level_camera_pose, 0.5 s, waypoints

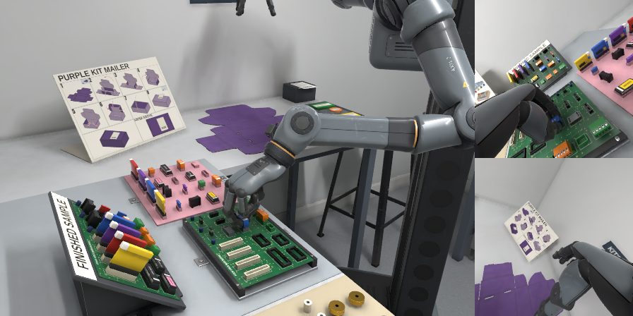R 64 104 1463, 0 100 0, -96 0 28, 96, tips 17 -13 122, 29 106 123, 6 107 125, -18 107 121. L 10 444 705, -8 100 -2, 87 8 49, 6, tips 16 -35 122, 25 -58 124, 6 -58 123, -14 -43 57. Base. Camera 1342, 0 41 91, 100 0 0
R516526616500600500404500528096t500500500i500500500m500500500r500500500 L502611426492600498587508549006t500500500i500500500m500500500r500500500 B500500500

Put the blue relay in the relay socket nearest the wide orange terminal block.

L503611426492600499587508549012t500504500i500496500m500497500
